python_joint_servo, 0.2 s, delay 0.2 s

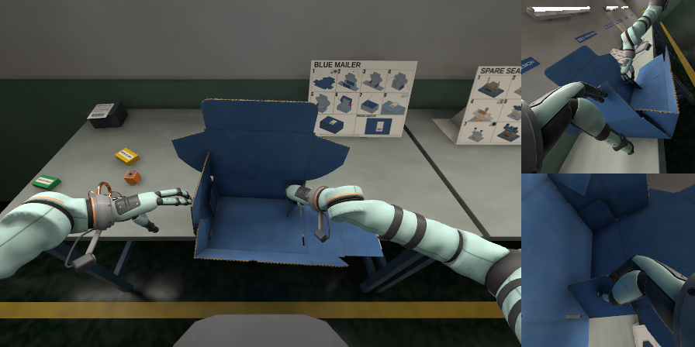R joints 36 48 -52 116 40 -56 29, 460 -94 920, 38 -1 -92, 54 82 21, 0, tips 13 31 104, 16 41 105, 4 41 105. L joints -2 65 -5 135 97 -47 -10, 349 203 1024, 24 -35 -90, -50 75 -43, 81, tips 13 10 103, 18 -91 104, 4 -89 106. Torso joints 316. Base. Head 0 45. Camera 100 2 1444, 67 0 -75, 0 -100 0
right.servo_j([0.631, 0.830, -0.913, 2.027, 0.705, -0.972, 0.499])
right.gripper.move(0.000)
right.move_thumb(0.013, 0.031, 0.104)
right.move_index(0.016, 0.041, 0.105)
right.move_middle(0.004, 0.041, 0.105)
left.servo_j([-0.035, 1.132, -0.082, 2.354, 1.692, -0.827, -0.171])
left.gripper.move(0.081)
left.move_thumb(0.013, 0.010, 0.103)
left.move_index(0.018, -0.091, 0.104)
left.move_middle(0.004, -0.089, 0.106)
torso.move(0.316)
base.move(0.000, 0.000, 0.000)
head.move(0.000, 0.786)

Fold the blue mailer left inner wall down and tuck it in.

right.servo_j([0.627, 0.829, -0.916, 2.013, 0.700, -0.958, 0.491])
right.move_thumb(0.019, 0.048, 0.098)
right.move_index(0.016, 0.028, 0.099)
right.move_middle(0.004, 0.032, 0.100)
left.servo_j([-0.016, 1.138, -0.098, 2.356, 1.686, -0.835, -0.137])
left.move_thumb(0.013, 0.010, 0.104)
left.move_index(0.019, -0.091, 0.104)
